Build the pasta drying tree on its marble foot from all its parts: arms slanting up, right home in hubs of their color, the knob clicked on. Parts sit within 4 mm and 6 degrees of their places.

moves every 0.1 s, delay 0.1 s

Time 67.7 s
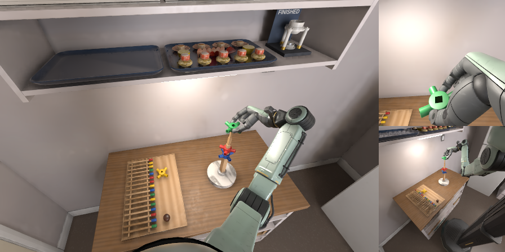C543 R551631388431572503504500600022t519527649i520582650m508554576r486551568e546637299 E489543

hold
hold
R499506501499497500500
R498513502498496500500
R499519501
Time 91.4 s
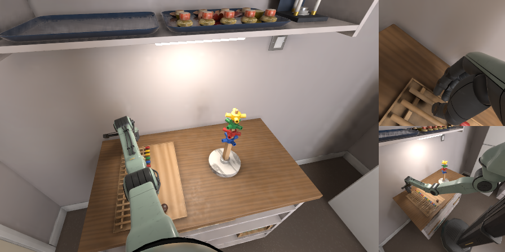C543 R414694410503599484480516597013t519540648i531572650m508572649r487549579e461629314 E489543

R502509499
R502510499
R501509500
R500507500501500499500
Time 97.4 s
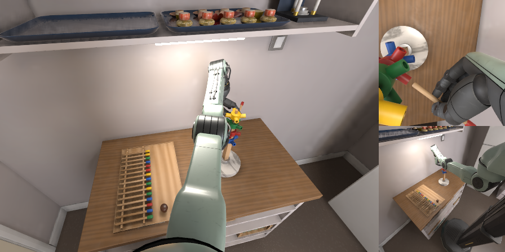C543 R560637414579557476454581537005t520540648i531566650m508564650r487552568e515592338 E489543

R498501498497499501500
R497502496495499502500
R497501496
R497500496
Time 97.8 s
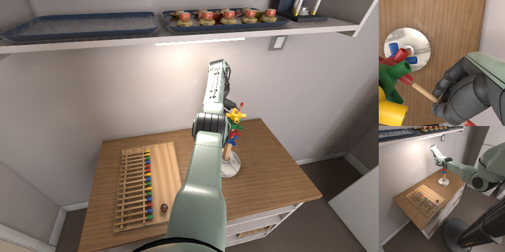C543 R559638413578557474452581533005t520540648i531566650m508564650r487552568e515589339 E489543

R497501495
R498501495
R499501497t500511497
R500500499499500500500
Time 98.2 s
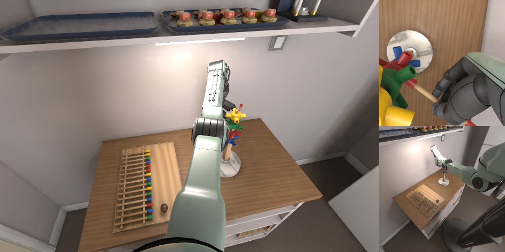C543 R558638411578557474452581533005t520540648i531566650m508564650r487552568e515594337 E489543

hold
hold
R498500496
R497501493500501500500
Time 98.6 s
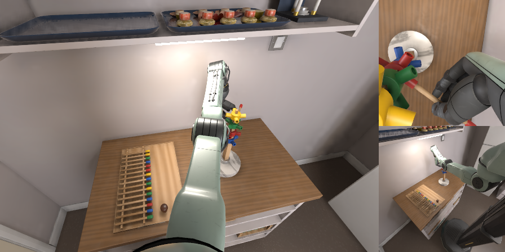C543 R558638411578557474452581532005t520540648i531566650m508564650r487552568e514595337 E489543

R497502492
R497501493
R498501494
R499500496t500508498i500496499m499496498
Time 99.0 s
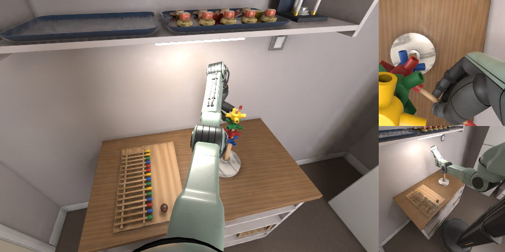C543 R557638408578557473452581533005t520540648i531566650m508564650r487552568e514600336 E489543

Rt500503499i500499499m500499499
Rt500499500i500501500m500501500
hold
Ri500501500m500501500
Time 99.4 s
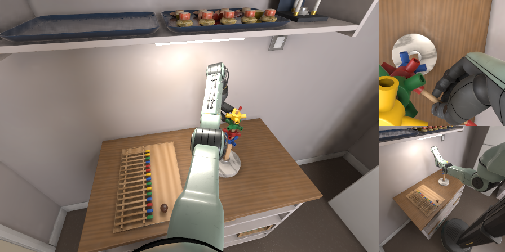C543 R556639407578557473452581533008t520539648i531567650m508566650r487552568e514602335 E489543

Rt500499500i500501500m500501500
Rt500497500i500503500m500503500
Rt500494500i500508500m500508500r500499503
Rt500496500i500508500m500509500r500497507
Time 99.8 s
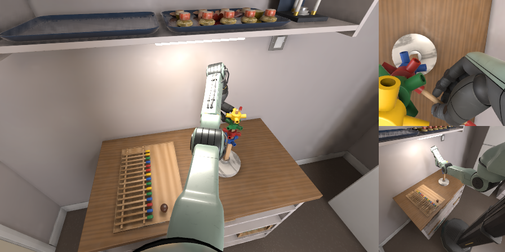C543 R556639407578557473452581533013t519537648i531569650m508568650r487552568e514602335 E489543

R496497501r500497508
R491494503t500501500r500499507
R484491505501501500500t500502500r500500505
R478491506t500501500
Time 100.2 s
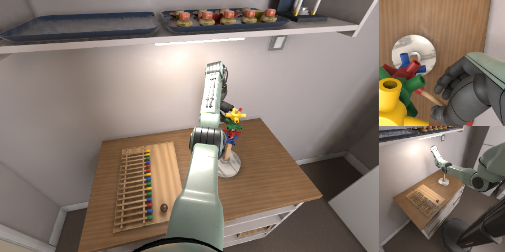C543 R555637408578557473452581533023t519534648i531576650m508576650r487548576e513601336 E489543

R469498506502503502500t500504500i500496500m500496500r500500502
R461506505503506503500t500505500
R453514503505508504500t500502500i500499500m500499500
R447521502506509505500t500503499i500498499m500498499r500500499
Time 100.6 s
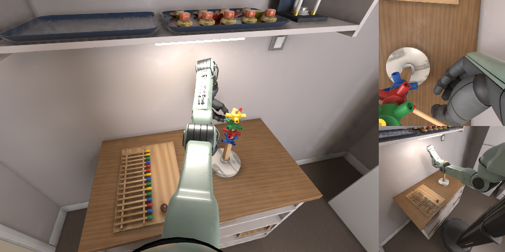C543 R541636410575559471452579538016t519538648i531573650m508573650r487549580e506599337 E489543

R444524501506510506500t500501500i500499500m500499500r500499500
R444524501507510506500t500501500m500499500r500499500
R444524501507510506500t500505499i499498499m500498499r500500498
R444523501507510506500t501510497i499495498m500495498r500500496
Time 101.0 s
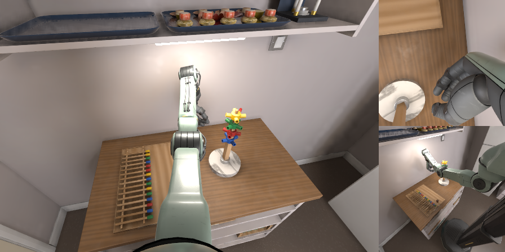C543 R513648411564569466453570554013t520540648i531572650m508572650r487548579e494609334 E489543

R444522500507511507500t500499501i500501501m500501501r500500501
R444523499507510507500i501503501
R444522498508510507500m500503501
R444523497508510507500
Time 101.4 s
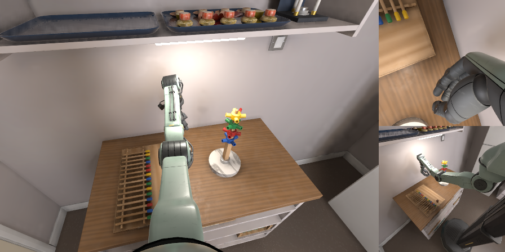C543 R490657411553577465456560567010t520542648i531571650m508571650r487548579e486614331 E489543

R445523497508510508500
R444523496508510508500
R445523495508511508500
R445523494508510509500
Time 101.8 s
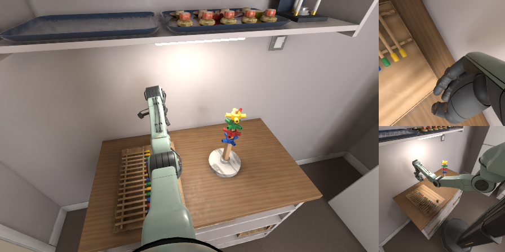C543 R461670409536587468463545581013t520540649i531572650m508572650r487548580e475624323 E489543

R445523493508510510500
R445522493509510510500
R447520492509510509500
R451519492508509509500
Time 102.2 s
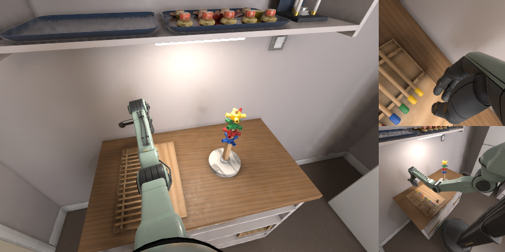C543 R436680407519595475472529591013t520540649i531572650m508572650r487548580e467632315 E489543

R459519493507507509500
R468519494506506507500
R478521495504504505500
R488521497502502503500
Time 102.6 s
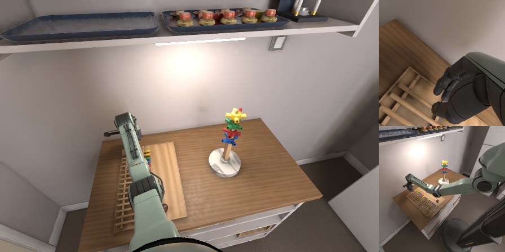C543 R418688404506598483479518596013t520540649i531572650m508572650r487548580e463637309 E489543

R496516499501501502500
R499507500
hold
hold
